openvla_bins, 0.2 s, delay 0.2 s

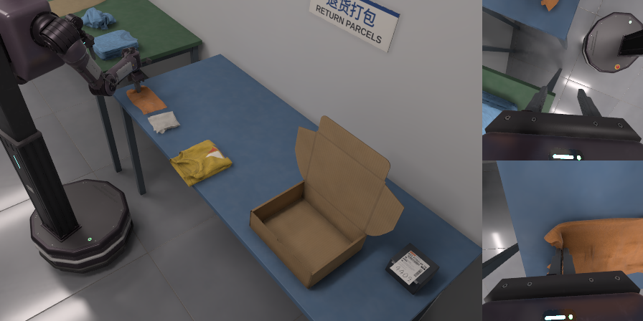R -539 -370 2106, 1 70 72, 61 57 -56, 2. L -781 -511 2055, 5 69 72, -60 60 -53, 60. Base. Camera 2042, 4 -71 -70

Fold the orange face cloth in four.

130 124 123 131 127 130 0 128 128 128 128 128 128 140 128 128 128
